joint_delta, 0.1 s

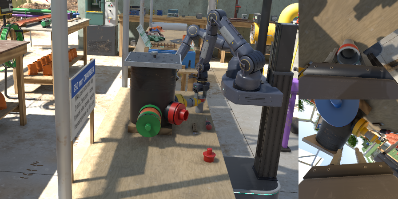R joints 19 68 5 84 63 77 -11, 506 -46 866, 0 100 0, -77 0 -64, 43. L joints -49 64 -17 118 -1 12 -4, 311 -4 737, 0 1 -100, -71 -70 0, 65. Torso joints 495. Base. Camera 535 2188 1420, 4 -95 -30, -100 -6 4

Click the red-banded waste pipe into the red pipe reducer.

L499500500499501503501460 B500500500
